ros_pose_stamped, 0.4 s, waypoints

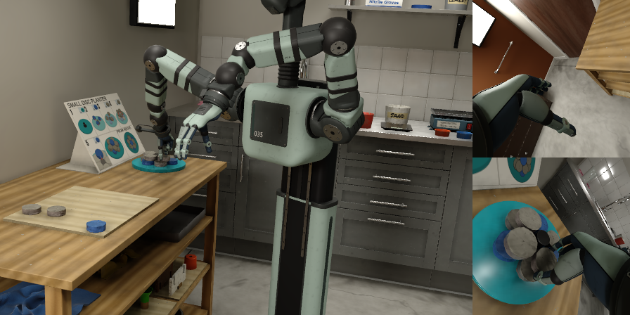R -2 -643 53, 0 2 -100, -86 -51 -1, 32, tips 12 8 105, 12 68 105, 6 38 53, -9 36 46. L 516 84 278, 0 0 -100, -100 0 0, 81, tips 13 10 103, 18 -89 104, 3 -89 105, -11 -90 102. Base. Camera 1334 951 549, -73 -65 -23, -68 73 6
right_pose: {position: {x: -0.0017, y: -0.6431, z: 0.0531}, orientation: {x: -0.869, y: 0.496, z: 0.007, w: 0.007}}
right_gripper: {position: 0.0323}
right_thumb: {thumb_x: 0.0120, thumb_y: 0.0080, thumb_z: 0.1046}
right_index: {index_x: 0.0123, index_y: 0.0679, index_z: 0.1054}
right_middle: {middle_x: 0.0055, middle_y: 0.0379, middle_z: 0.0527}
right_ring: {ring_x: -0.0090, ring_y: 0.0365, ring_z: 0.0464}
left_pose: {position: {x: 0.5155, y: 0.0844, z: 0.2780}, orientation: {x: 0.707, y: -0.707, z: -0.001, w: 0.000}}
left_gripper: {position: 0.0806}
left_thumb: {thumb_x: 0.0126, thumb_y: 0.0103, thumb_z: 0.1033}
left_index: {index_x: 0.0178, index_y: -0.0890, index_z: 0.1043}
left_middle: {middle_x: 0.0034, middle_y: -0.0895, middle_z: 0.1053}
left_ring: {ring_x: -0.0106, ring_y: -0.0901, ring_z: 0.1021}
base: {forward: 0.0000, left: 0.0000, turn_left: 0.000}

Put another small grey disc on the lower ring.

right_pose: {position: {x: -0.0017, y: -0.6431, z: 0.0531}, orientation: {x: -0.872, y: 0.490, z: 0.007, w: 0.006}}
right_gripper: {position: 0.0390}
right_thumb: {thumb_x: 0.0121, thumb_y: 0.0029, thumb_z: 0.1046}
right_index: {index_x: 0.0122, index_y: 0.0730, index_z: 0.1054}
right_middle: {middle_x: 0.0055, middle_y: 0.0374, middle_z: 0.0529}
right_ring: {ring_x: -0.0090, ring_y: 0.0365, ring_z: 0.0463}
left_pose: {position: {x: 0.5156, y: 0.0851, z: 0.2780}, orientation: {x: 0.707, y: -0.707, z: -0.001, w: 0.000}}
base: {forward: -0.0002, left: -0.0004, turn_left: 0.001}
